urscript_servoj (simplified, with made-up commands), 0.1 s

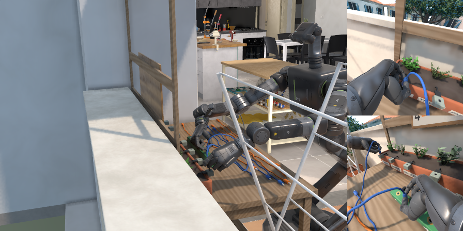R joints 71 1 -49 45 81 -53 12, 645 112 52, -29 63 -72, 91 42 0, 3, tips 17 34 106, 18 58 108, 7 46 62, -10 43 55, -22 43 50. L joints 85 49 -78 53 85 -30 52, 752 404 115, 45 -55 -71, -81 -58 -6, 2, tips 19 -34 106, 18 -57 108, 7 -45 63, -10 -43 56, -22 -41 51. Torso joints 218. Base. Camera 1185 1647 685, -23 -93 -27, -97 25 -4
right: servoj([1.2430, 0.0186, -0.8611, 0.7902, 1.4055, -0.9263, 0.2019])
right: rq_move(248)
right: set_thumb([0.017, 0.034, 0.106])
right: set_index([0.018, 0.058, 0.108])
right: set_middle([0.007, 0.046, 0.062])
right: set_ring([-0.010, 0.043, 0.055])
right: set_little([-0.022, 0.043, 0.050])
left: servoj([1.4899, 0.8549, -1.3700, 0.9334, 1.4883, -0.5221, 0.9147])
left: rq_move(249)
left: set_thumb([0.019, -0.034, 0.106])
left: set_index([0.018, -0.057, 0.108])
left: set_middle([0.007, -0.045, 0.063])
left: set_ring([-0.010, -0.043, 0.056])
left: set_little([-0.022, -0.041, 0.051])
set_torso([0.218])
set_base([0.000, 0.000, 0.0000])

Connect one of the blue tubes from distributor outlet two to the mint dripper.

right: servoj([1.2407, 0.0147, -0.8595, 0.7808, 1.4062, -0.9230, 0.1924])
right: rq_move(255)
right: set_thumb([0.018, 0.044, 0.101])
right: set_index([0.020, 0.048, 0.102])
right: set_middle([0.007, 0.045, 0.062])
right: set_ring([-0.010, 0.044, 0.055])
right: set_little([-0.022, 0.042, 0.050])
left: servoj([1.4823, 0.8593, -1.3682, 0.9371, 1.4892, -0.5171, 0.9133])
left: rq_move(254)
left: set_thumb([0.020, -0.044, 0.101])
left: set_index([0.020, -0.047, 0.102])
left: set_ring([-0.011, -0.043, 0.056])
left: set_little([-0.021, -0.041, 0.051])
set_base([0.000, 0.000, -0.0002])
